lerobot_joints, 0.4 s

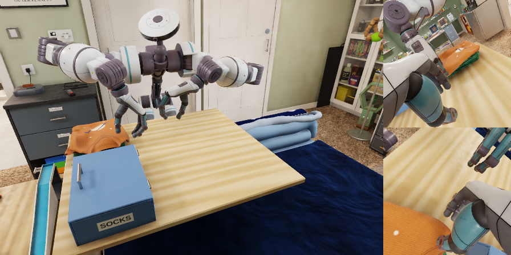R joints -23 132 61 91 121 -76 -57, 759 -290 948, 2 -39 -92, -3 92 -39, 45, tips 21 25 153, 29 91 154, 6 91 154. L joints 122 33 -73 96 112 -57 -30, 737 -88 978, 1 -27 -96, -4 96 -27, 45, tips 22 -25 153, 30 -90 154, 6 -91 154. Torso joints 268. Base. Camera 1668 -309 1407, -84 28 -46, 33 94 -2
{"right_j1.pos": -23.0, "right_j2.pos": 132.0, "right_j3.pos": 60.6, "right_j4.pos": 91.2, "right_j5.pos": 121.1, "right_j6.pos": -75.8, "right_j7.pos": -57.3, "right_grip.pos": 38, "right_thumb_x.pos": 21.3, "right_thumb_y.pos": 24.8, "right_thumb_z.pos": 153.2, "right_index_x.pos": 29.5, "right_index_y.pos": 90.7, "right_index_z.pos": 154.2, "right_middle_x.pos": 5.9, "right_middle_y.pos": 90.6, "right_middle_z.pos": 154.0, "left_j1.pos": 122.1, "left_j2.pos": 33.2, "left_j3.pos": -73.3, "left_j4.pos": 96.1, "left_j5.pos": 112.0, "left_j6.pos": -57.3, "left_j7.pos": -29.9, "left_grip.pos": 38, "left_thumb_x.pos": 21.6, "left_thumb_y.pos": -24.9, "left_thumb_z.pos": 153.1, "left_index_x.pos": 30.2, "left_index_y.pos": -90.4, "left_index_z.pos": 154.1, "left_middle_x.pos": 5.8, "left_middle_y.pos": -90.7, "left_middle_z.pos": 154.1, "t1.pos": 268.0, "forward.pos": 0.0, "left.pos": 0.0, "turn_left.pos": 0.0}

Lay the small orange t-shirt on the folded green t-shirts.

{"right_j1.pos": -23.8, "right_j2.pos": 131.3, "right_j3.pos": 60.5, "right_j4.pos": 91.2, "right_j5.pos": 121.4, "right_j6.pos": -75.1, "right_j7.pos": -58.1, "right_grip.pos": 38, "right_thumb_x.pos": 21.2, "right_thumb_y.pos": 24.4, "right_thumb_z.pos": 153.0, "right_index_x.pos": 29.4, "right_index_y.pos": 91.6, "right_index_z.pos": 154.2, "right_middle_x.pos": 5.9, "right_middle_y.pos": 90.4, "right_middle_z.pos": 153.9, "left_j1.pos": 122.1, "left_j2.pos": 33.2, "left_j3.pos": -73.3, "left_j4.pos": 96.1, "left_j5.pos": 112.0, "left_j6.pos": -57.3, "left_j7.pos": -29.9, "left_grip.pos": 38, "left_thumb_x.pos": 21.5, "left_thumb_y.pos": -24.6, "left_thumb_z.pos": 153.0, "left_index_x.pos": 30.2, "left_index_y.pos": -90.4, "left_index_z.pos": 154.1, "left_middle_x.pos": 5.8, "left_middle_y.pos": -91.2, "left_middle_z.pos": 154.3, "t1.pos": 268.0, "forward.pos": 0.0, "left.pos": 0.1, "turn_left.pos": 0.0}
